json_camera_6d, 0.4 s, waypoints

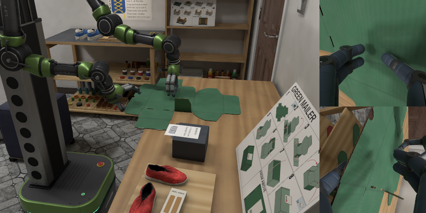R -123 -33 1315, 67 20 71, 38 -92 -10, 65, tips 0 -42 145, 12 40 146, -12 40 146. L 62 -66 1375, -8 100 -5, 34 7 94, 27, tips 0 23 145, 12 -21 147, -12 -21 147. Base. Camera 1378, -1 -90 -44
{"right": {"position": [-0.123, -0.033, 1.315], "rotation": [-0.637, -0.334, 0.695, 0.376, -0.922, -0.098], "gripper": 0.065, "thumb": [0.000, -0.042, 0.145], "index": [0.012, 0.040, 0.146], "middle": [-0.012, 0.040, 0.146]}, "left": {"position": [0.062, -0.066, 1.375], "rotation": [-0.935, -0.061, 0.348, 0.344, 0.071, 0.936], "gripper": 0.027, "thumb": [0.000, 0.023, 0.145], "index": [0.012, -0.021, 0.147], "middle": [-0.012, -0.021, 0.147]}, "base": [0.000, 0.000, 0.000]}

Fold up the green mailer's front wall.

{"right": {"position": [-0.103, -0.077, 1.304], "rotation": [-0.492, -0.380, 0.783, 0.471, -0.873, -0.128], "gripper": 0.065, "thumb": [0.000, -0.042, 0.146], "index": [0.012, 0.041, 0.146], "middle": [-0.012, 0.041, 0.146]}, "left": {"position": [0.061, -0.057, 1.382], "rotation": [-0.936, -0.064, 0.347, 0.342, 0.075, 0.937], "gripper": 0.054, "thumb": [0.000, 0.050, 0.148], "index": [0.012, -0.022, 0.147], "middle": [-0.012, -0.022, 0.147]}, "base": [0.000, 0.000, 0.000]}
